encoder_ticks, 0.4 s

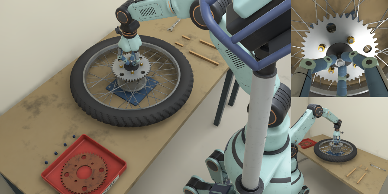R joints -6 29 79 -2 61 138, 549 55 158, 1 -1 -100, -66 -75 0, 14, tips 0 -15 146, 17 3 146, -7 11 146. Torso joints 194. Base. Camera -168 777 1083, 44 -49 -75, -76 -66 -1
1981,2379,2950,2027,2740,3621,14,0,-15,146,17,3,146,-7,11,146,194,0,0,2048

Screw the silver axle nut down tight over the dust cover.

1982,2379,2948,2026,2743,3623,23,0,-21,146,22,5,146,-12,14,146,194,0,0,2048
